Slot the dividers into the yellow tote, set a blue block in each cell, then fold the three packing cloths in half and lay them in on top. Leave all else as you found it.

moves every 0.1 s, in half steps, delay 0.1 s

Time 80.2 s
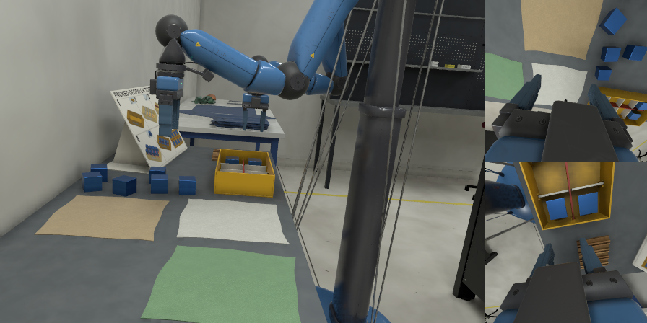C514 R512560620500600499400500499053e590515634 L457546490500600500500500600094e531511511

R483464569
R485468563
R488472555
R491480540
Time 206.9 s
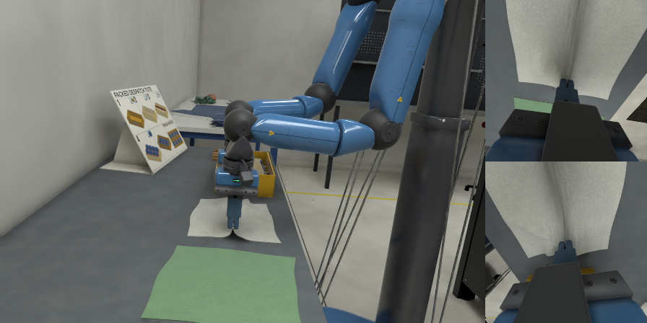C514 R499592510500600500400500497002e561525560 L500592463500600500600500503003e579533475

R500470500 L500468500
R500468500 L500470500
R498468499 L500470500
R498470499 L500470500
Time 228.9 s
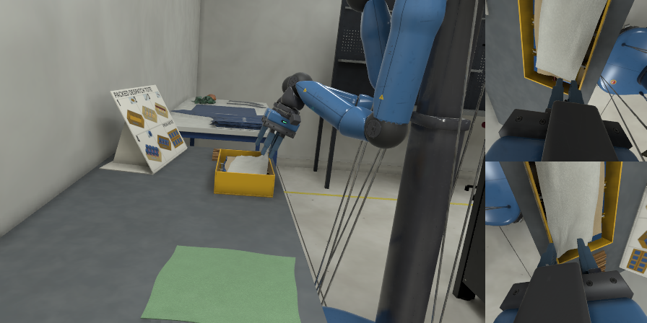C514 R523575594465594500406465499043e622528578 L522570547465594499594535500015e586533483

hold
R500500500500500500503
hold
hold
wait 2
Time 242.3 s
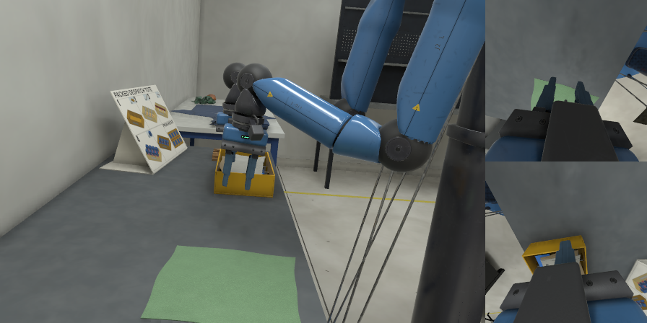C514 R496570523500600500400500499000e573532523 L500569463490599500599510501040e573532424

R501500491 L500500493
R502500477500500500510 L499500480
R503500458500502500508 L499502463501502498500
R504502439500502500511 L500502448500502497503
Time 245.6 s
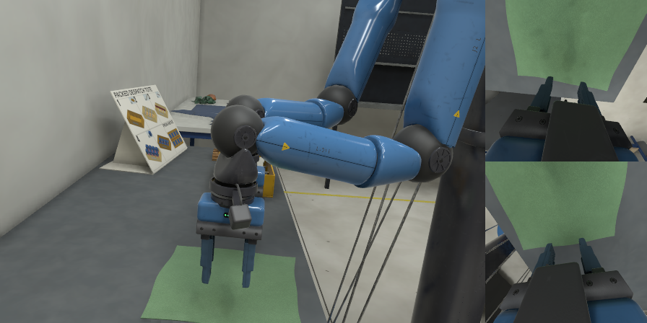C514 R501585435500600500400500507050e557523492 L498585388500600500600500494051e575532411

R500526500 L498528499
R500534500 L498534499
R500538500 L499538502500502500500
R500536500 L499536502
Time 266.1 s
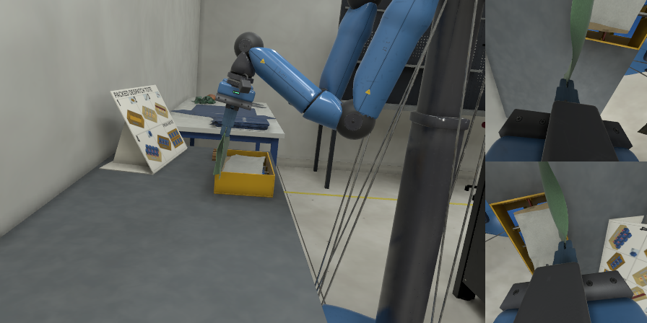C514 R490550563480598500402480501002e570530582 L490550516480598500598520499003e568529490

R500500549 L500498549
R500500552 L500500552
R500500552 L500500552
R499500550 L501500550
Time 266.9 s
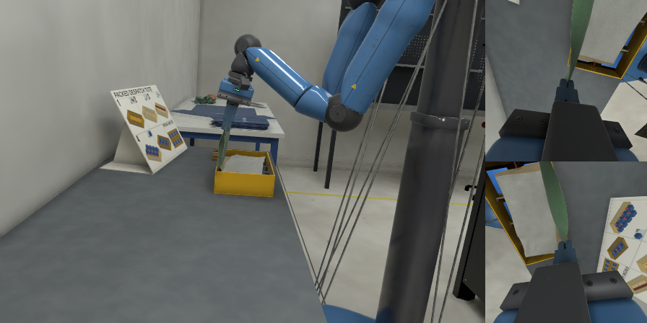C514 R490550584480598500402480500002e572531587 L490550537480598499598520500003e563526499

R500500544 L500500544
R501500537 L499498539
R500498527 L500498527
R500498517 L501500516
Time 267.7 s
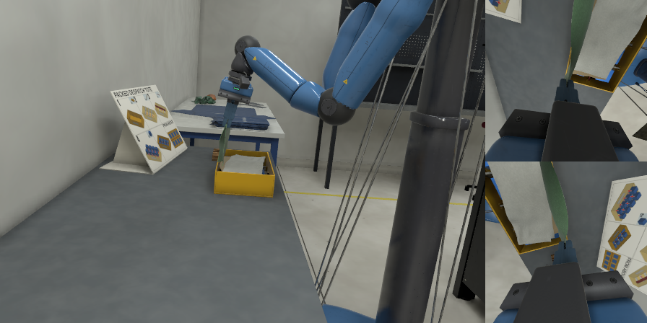C514 R490550594480598500402480500002e572531589 L490550547480598500598520500003e561524504

hold
hold
hold
R500502500 L502502501
R503506500 L503506500
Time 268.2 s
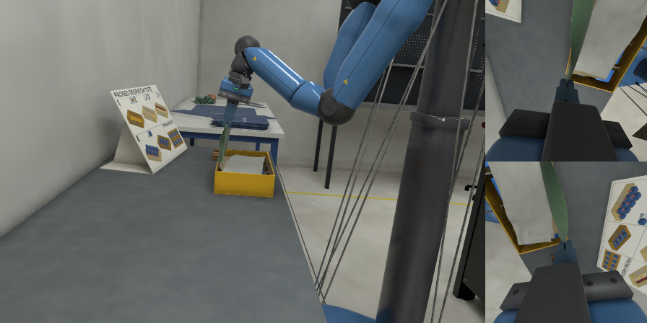C514 R490550594480598500402480500002e572531589 L490550547480598499598520500003e561524504

R504510498 L504510498
R504514498 L507514497
R507518497 L508518499
R510520497 L508520499
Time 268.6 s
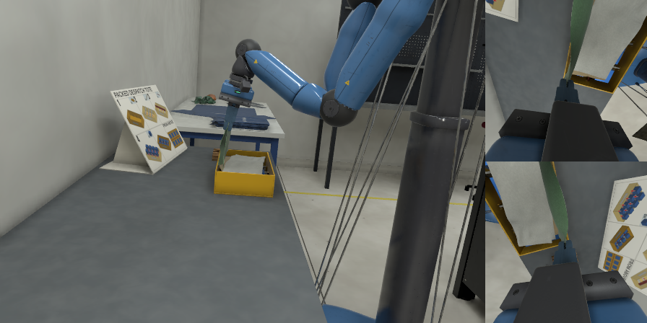C514 R491553594480598500402480500002e574531589 L491553547480598499598520500003e563525503

R511518498500500503500 L511518498502500501500
R514516500499500504500 L516516499
R514514500499500504500 L517514500500500503500
R517514500499500504500 L517514500499500504500
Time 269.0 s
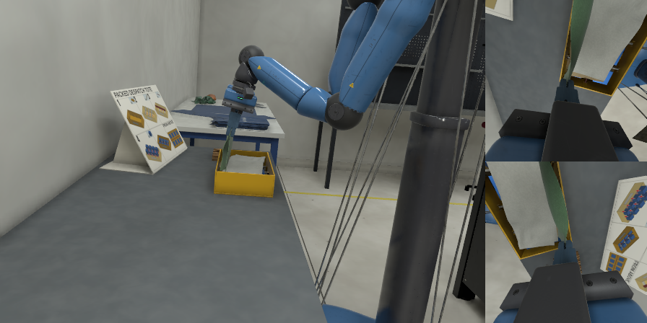C514 R494557594478598500402478500002e580532589 L494557547479598500598521500003e566527501

R517514500501500506500 L517514500500500507500
R517514500501500506500 L517514500
R518514498499500504500 L517516500499500504500
R517516500499500504500 L517516500501500506500
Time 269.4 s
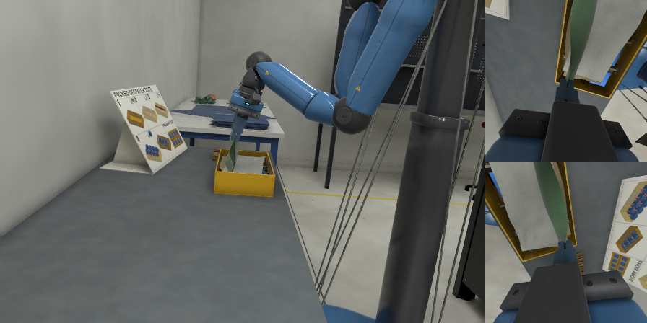C514 R498561593474597500403474500002e587533588 L499561547475597500597525500003e571529498

R517516500499500504500 L517514500501500506500
R517514500501500506500 L517514500499500504500
R517514500501500506500 L517514500499500504500
R517516500499500504500 L517514500501500506500
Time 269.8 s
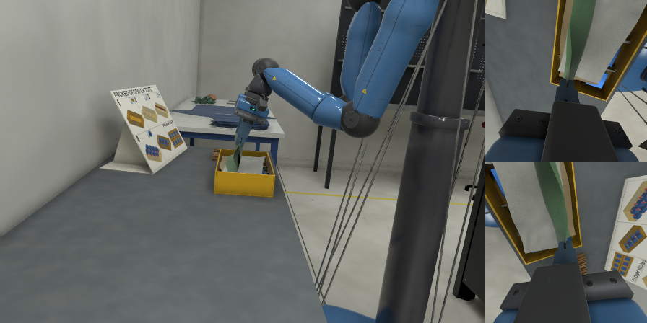C514 R502564593471596500404471500002e594533588 L502564547471596500596529500003e575530495

R517514500499500504500 L517516500
R517514500501500506500 L517516500499500504500
R517514500 L517514500499500504500
R517516500499500504500 L517514500501500506500
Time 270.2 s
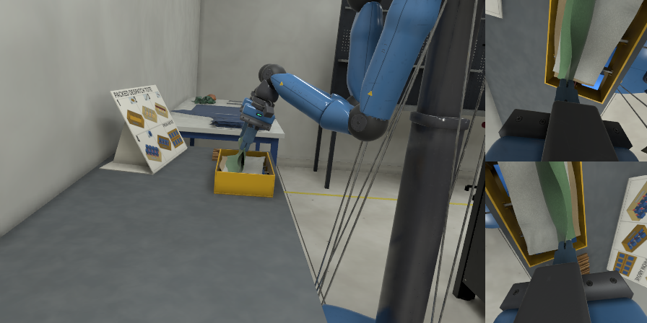C514 R505567593468595500405468500002e601533587 L506567547468595500595532500003e579532493

R517516500499500504500 L516516499
R517516500499500504500 L514516500499500504500
R514516500499500504500 L516516502499500504500
R514516500501500506500 L517518500499500504500
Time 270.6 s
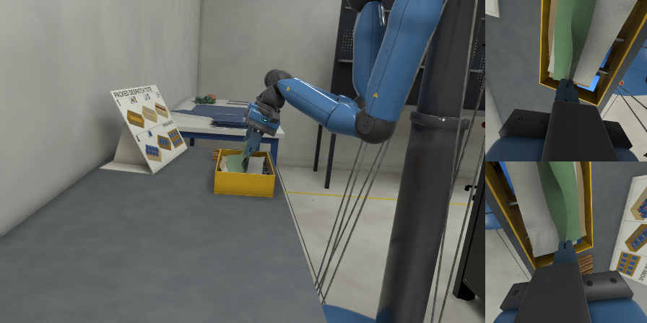C514 R509572594464593499407464500002e607532587 L510571547465594500594535500003e583532490

R516516499 L516516499499500504500
R517516500500500503500 L516516499502500504500
R514516500499500504500 L516516502502500504500
R516518499499500504500 L516516502499500504500
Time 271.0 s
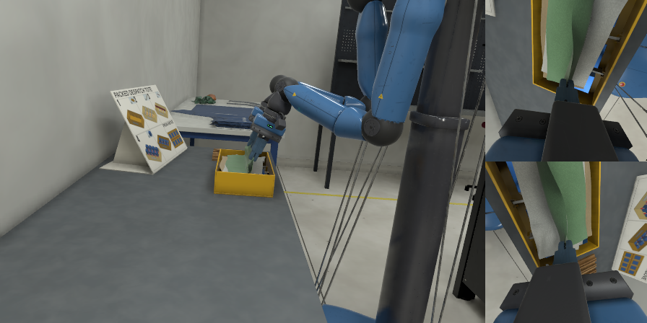C514 R512575593462593500407462500002e613531586 L512575547462593500593538501003e586533487

R516518499499500504500 L516518499499500504500
R516516502501500506500 L514518500
R514516500 L514518500499500504500
R513518499499500504500 L513518499499500504500
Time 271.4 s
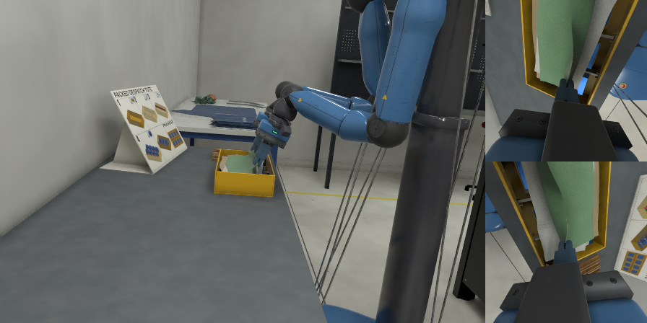C514 R516579593459591500409459500002e619529585 L516579547459591500591541500003e589533485

R510516500499500504500 L510516500501500506500
R510514500500500503500 L509512501
R507510500500500503500 L507510500
R504506501 L506506499
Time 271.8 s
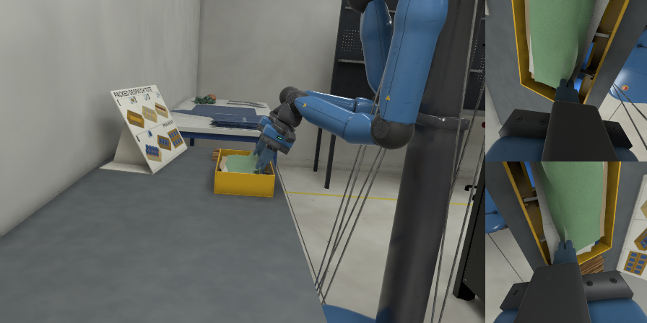C514 R517582593457590500410457500002e622528585 L518582547457590500590543501003e590533483

L503502500499500502500
hold
R500500500
hold
R500500500500500500522 L500500500500500500521
hold
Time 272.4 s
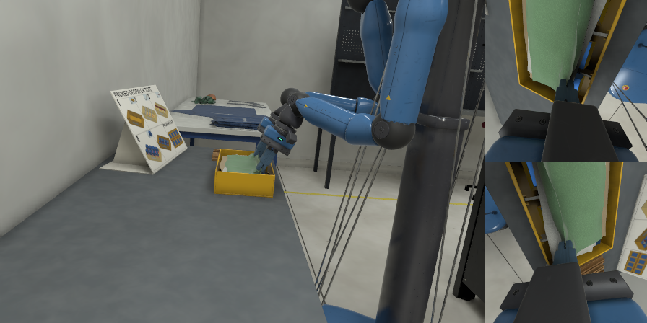C514 R518582593457590500410457500002e623528585 L518582547457590500590543500003e591533483

hold
hold
hold
hold
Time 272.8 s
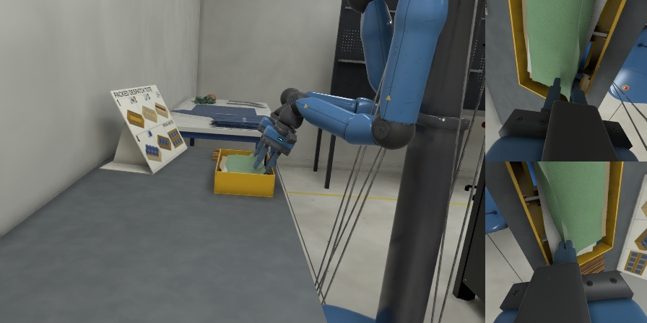C514 R518582593457590500410457500002e623528585 L518582547457590500590543500024e591533483

hold
hold
hold
hold
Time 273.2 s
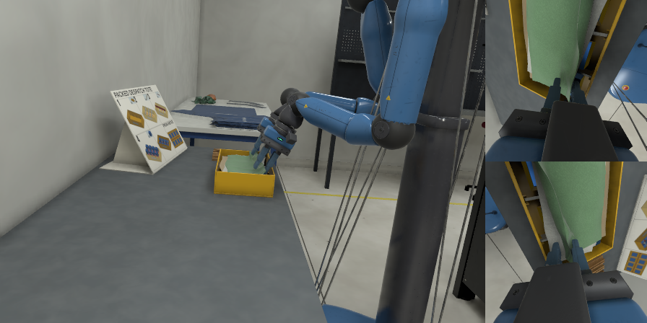C514 R518582593457590500410457500024e623528585 L518582547457590500590543500024e591533483

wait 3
R503498500 L503498500
R507496500 L506496499
R510494500 L507494500
R508492499 L507492500
R506490499 L506490499501500498500
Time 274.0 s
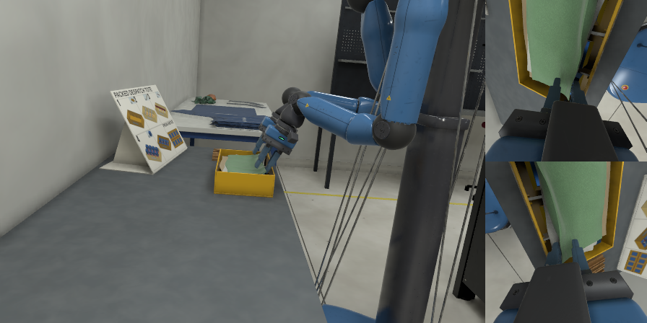C514 R519581593457590500410457500024e624527584 L519581547457590500590543500024e591533482

R504486501 L506488499
R504486501501500498500 L503486500
R504488501 L503488500
R503490500500500497500 L502490501500500497500
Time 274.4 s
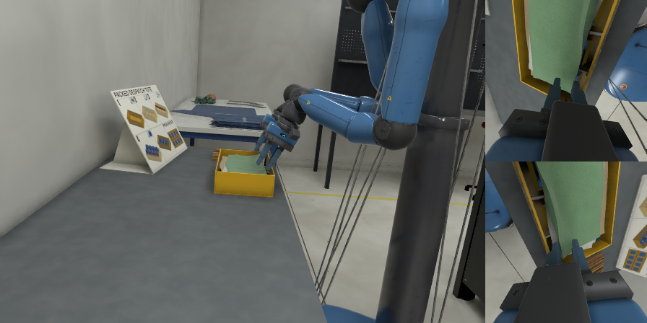C514 R520578593457590500410457499024e625527584 L520578547458591500591542501024e591533482

R503492500 L503492500
hold
R500498500 L500498500
hold
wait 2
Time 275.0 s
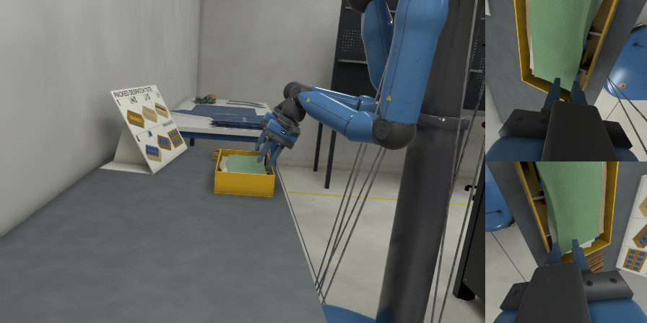C514 R520577593458591500409458500024e624527584 L521577547458591500591542500024e591533482

R499492502500500500503 L500492500500500500504
R499482502500500500512 L498482499500500500513
R498468503 L495466497
R495456507500500500520 L493454493500500500525
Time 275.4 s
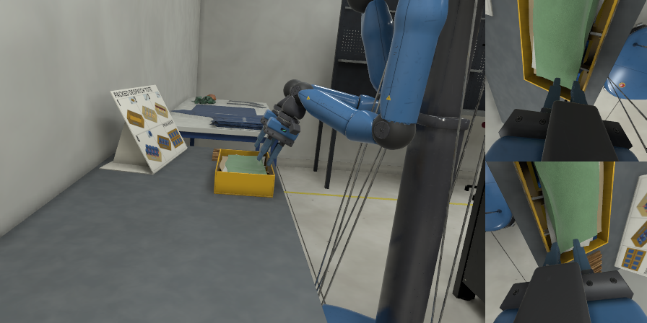C514 R520573594458591500409458500036e624528584 L520573546458591500591542500027e591533483

R491448516 L491446481
R488446524500500500511 L488446469500500500518
R485446531 L484448457
R483448537500500500512 L483450451500500503512
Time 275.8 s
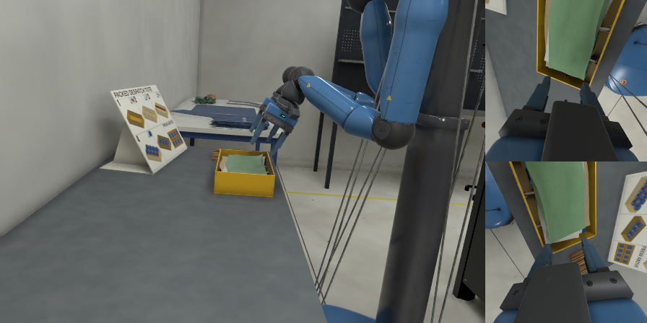C514 R517560600458591500409458500065e618529582 L517560539458591501591542500066e591533482

R484450540 L484450450
R484450540502500501511 L484450450499500502511
R484448540 L484450450
R484450540500502500509 L485452452499500502508
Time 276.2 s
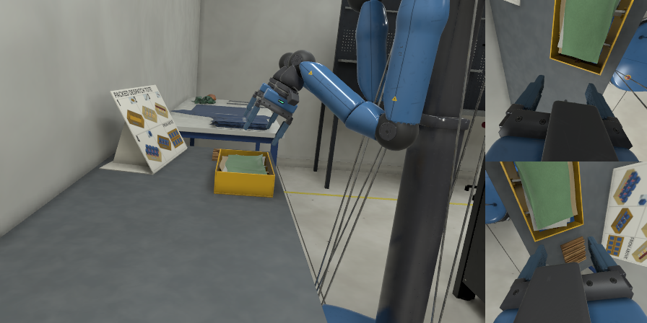C514 R514550608457590500410457499082e607532583 L514550529457590501590543500083e592533481

R485456536499502502500 L484456457
R488462531500500503503 L487462464499498502503
R491472523 L492474473
R495482514 L496484482
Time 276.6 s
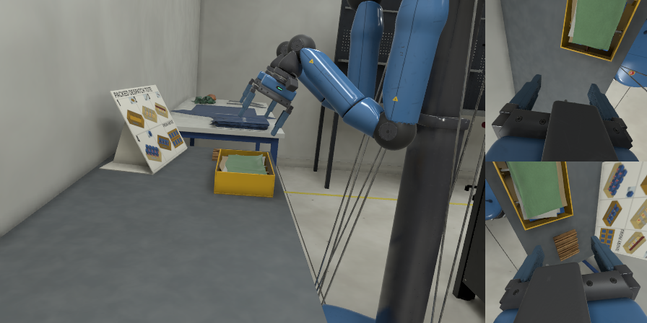C514 R511542614456590500410456500094e598533585 L511542521457590500590543501094e591533481

R498492506
L498496499
R500500500
L500500500
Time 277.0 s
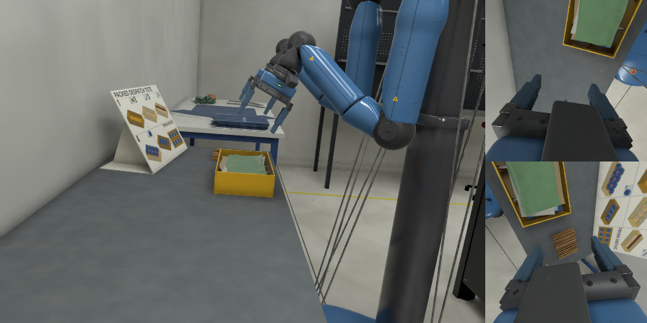C514 R511541615456590500410456500094e596533586 L511541520456590500590544501094e590533482

hold
hold
hold
hold
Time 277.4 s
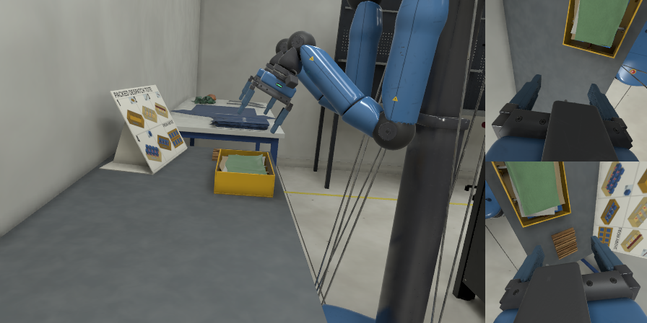C514 R511541615456590500410456500094e596533586 L511541520456590500590544501094e590533482

hold
hold
hold
hold
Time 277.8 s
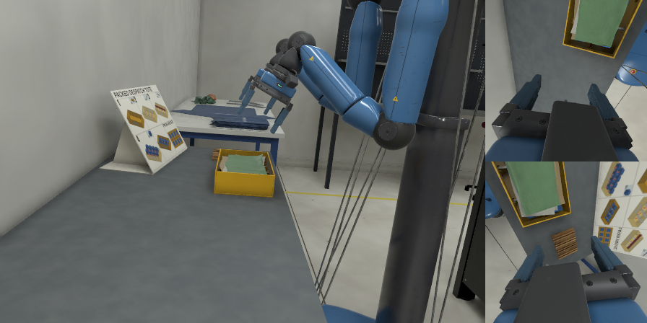C514 R511541615456590500410456500094e596533586 L511541520456590500590544501094e590533482

done
